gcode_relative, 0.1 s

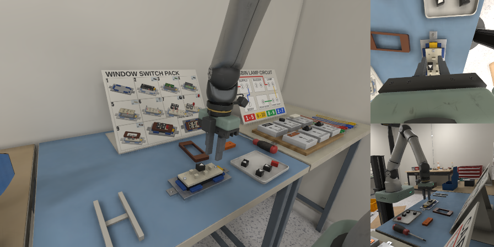R 429 -42 76, 0 0 -100, -100 -6 0, 28. Camera 91 307 346, 76 -54 -36, -56 -82 6

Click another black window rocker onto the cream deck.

G91 G1 X-4.0 Y-26.4 Z-0.3 A0.0 B0.0 C2.7 S28.1
